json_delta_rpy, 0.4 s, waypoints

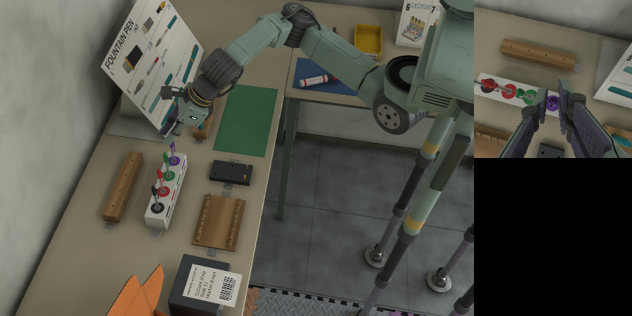R 740 265 940, 49 23 -84, 44 -90 1, 14. Camera 273 958 1865, 24 -58 -78, -93 -38 0

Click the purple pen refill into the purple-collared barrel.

{"arm": {"position": {"x": -15.1, "y": -7.4, "z": 39.2}, "grip": 0.33}}
